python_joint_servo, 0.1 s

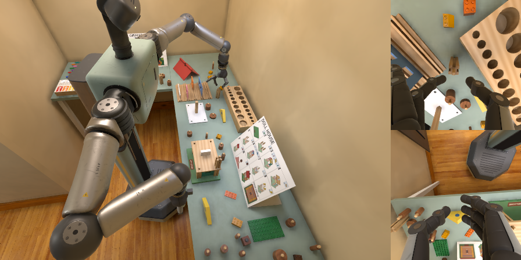R joints 91 87 -110 138 -77 -14 35, 297 -372 190, 0 0 -100, -25 97 0, 20, tips 0 -20 145, 23 18 146, 0 18 147, -23 18 146. L joints 98 70 -127 79 -60 8 -105, 470 568 135, 1 -1 -100, 90 -43 1, 37, tips 0 29 144, 23 -101 131, 0 -27 146, -23 -103 129. Torso joints 842. Base. Camera 375 -632 1035, -4 63 -78, 100 10 2
right.servo_j([1.592, 1.517, -1.916, 2.406, -1.349, -0.238, 0.607])
right.gripper.move(0.020)
right.move_thumb(0.000, -0.020, 0.145)
right.move_index(0.023, 0.018, 0.146)
right.move_middle(0.000, 0.018, 0.147)
right.move_ring(-0.023, 0.018, 0.146)
left.servo_j([1.706, 1.225, -2.220, 1.382, -1.052, 0.145, -1.838])
left.gripper.move(0.037)
left.move_thumb(0.000, 0.029, 0.144)
left.move_index(0.023, -0.101, 0.131)
left.move_middle(0.000, -0.027, 0.146)
left.move_ring(-0.023, -0.103, 0.129)
torso.move(0.842)
base.move(0.000, 0.000, 0.000)

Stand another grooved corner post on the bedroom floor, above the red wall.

right.servo_j([1.590, 1.514, -1.918, 2.403, -1.345, -0.242, 0.606])
right.gripper.move(0.021)
right.move_thumb(0.000, -0.020, 0.144)
right.move_ring(-0.023, 0.017, 0.146)
left.servo_j([1.628, 1.219, -2.160, 1.351, -1.037, 0.137, -1.855])
left.gripper.move(0.038)
left.move_thumb(0.000, 0.028, 0.144)
left.move_index(0.023, -0.103, 0.129)
torso.move(0.843)
